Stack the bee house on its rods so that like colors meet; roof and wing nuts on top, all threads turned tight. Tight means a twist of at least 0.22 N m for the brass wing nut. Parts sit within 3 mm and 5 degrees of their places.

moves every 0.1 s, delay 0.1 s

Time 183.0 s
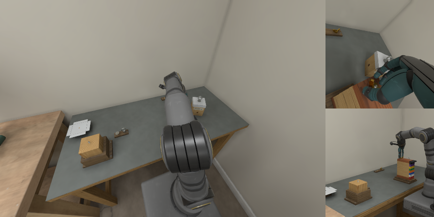C543 R523604378500600500567500574028t519519604i520560606m503558604e508547279

hold
R501500500t497500500
R501495500
R501488500t499501500i500499500
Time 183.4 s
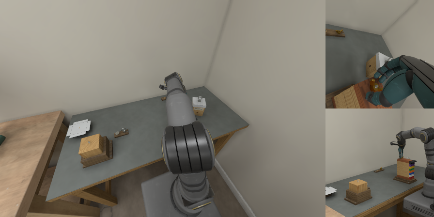C543 R523604378500600500567500575030t513518604i520560606m505561605e508547279

R500481501m501499500
R500478501
R500481501t500501500
hold
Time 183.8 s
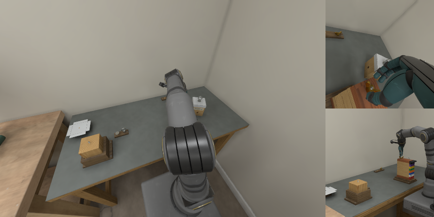C543 R523597378500600500567500575029t513518604i520559606m506560605e508547278

hold
hold
hold
hold
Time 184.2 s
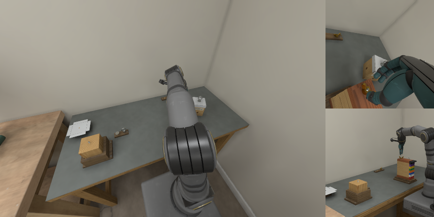C543 R523596378500600500567500574028t513519604i520559606m506560605e508547278

hold
hold
R501500501
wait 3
B500498500
B502491500
R501500501 B506479500
B509465499
